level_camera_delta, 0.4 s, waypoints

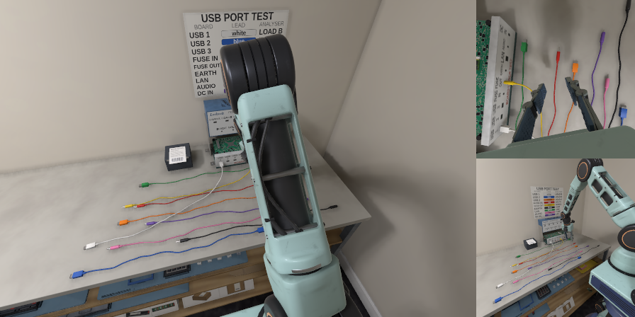R 97 612 597, 25 95 18, 57 1 -82, 50. Base. Camera 1555, 0 67 74, 100 0 0

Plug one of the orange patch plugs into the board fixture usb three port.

R554535471499532499500
